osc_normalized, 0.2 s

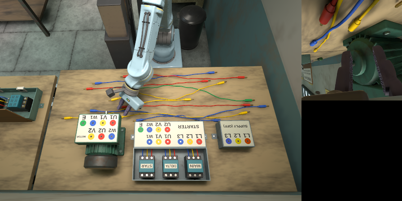R -141 -472 63, -50 -50 -70, 71 -70 -1, 28. Base. Camera 13 -753 779, -3 40 -92, 100 -1 -4

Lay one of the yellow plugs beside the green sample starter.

[-0.024, 0.001, -0.050, -0.043, 0.021, 0.066, 0.21, 0.000, 0.000, 0.000]
